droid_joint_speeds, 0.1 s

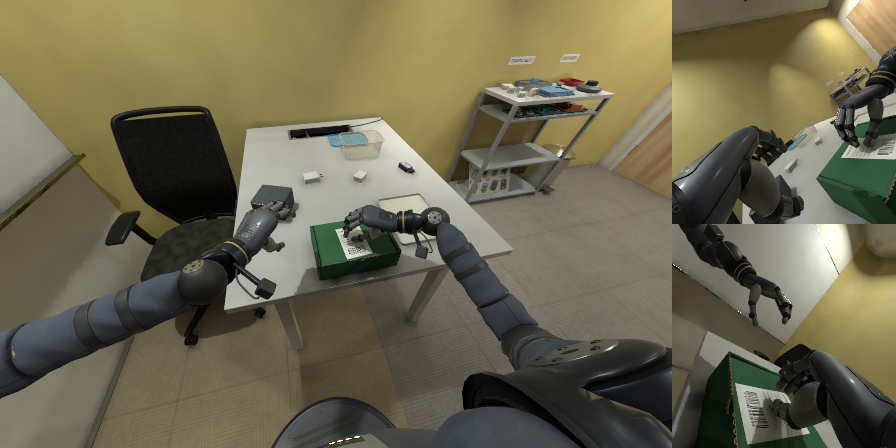R joints 10 36 -3 101 99 -59 -59, 526 -201 823, 32 54 -78, 40 67 62, 13, tips 15 34 124, 21 62 126, 4 63 125, -12 63 122, -28 65 109. L joints 64 41 -83 122 -6 -40 76, 528 -23 904, 52 -45 -73, -55 48 -68, 64, tips 15 -7 124, 21 -86 125, 4 -86 125, -12 -87 122, -28 -89 109. Torso joints 590. Camera 126 -24 1304, 67 -22 -71, -31 -95 0

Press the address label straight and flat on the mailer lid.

[0.01, 0.04, 0.02, 0.07, 0.00, 0.00, 0.09, 0.71, -0.001, -0.014, -0.004, 0.000, 0.000, 0.000, 0.000, 0.000, 0.000, 0.000, 0.000, 0.000, 0.000, 0.000, 0.000, 0.00, 0.00, 0.00, 0.01, 0.00, -0.01, 0.00, 0.33, 0.000, 0.000, 0.000, 0.000, 0.000, 0.000, 0.000, 0.000, 0.000, 0.000, 0.000, 0.000, 0.000, 0.000, 0.000, 0.000]
